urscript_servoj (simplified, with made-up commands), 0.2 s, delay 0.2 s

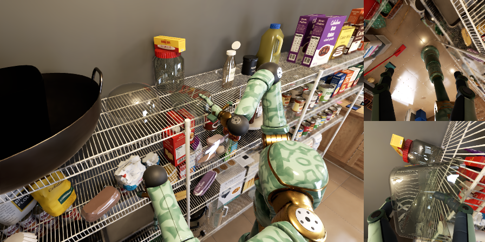R joints 167 22 -124 132 -106 109 99, 319 -150 1778, 74 -67 1, -23 -26 -94, 48, tips 0 -41 96, 0 18 92. L joints 102 46 -86 97 -80 101 -38, 398 169 1545, 0 0 -100, 0 -100 0, 83, tips 0 50 96, 0 -49 97. Torso joints 855. Camera 244 457 2122, 21 -79 -57, -97 -24 -2
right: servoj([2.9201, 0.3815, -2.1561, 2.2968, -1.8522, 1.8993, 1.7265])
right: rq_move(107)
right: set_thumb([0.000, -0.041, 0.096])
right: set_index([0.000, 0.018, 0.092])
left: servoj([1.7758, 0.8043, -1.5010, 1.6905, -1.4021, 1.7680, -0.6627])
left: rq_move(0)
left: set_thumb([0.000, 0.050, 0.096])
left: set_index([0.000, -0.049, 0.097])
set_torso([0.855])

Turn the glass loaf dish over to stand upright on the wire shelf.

right: servoj([2.9256, 0.4472, -2.1174, 2.2937, -1.8699, 1.8677, 1.2039])
right: rq_move(154)
right: set_thumb([0.000, -0.011, 0.095])
right: set_index([0.000, -0.014, 0.080])
left: servoj([1.7746, 0.8028, -1.5017, 1.6877, -1.4033, 1.7669, -0.6643])
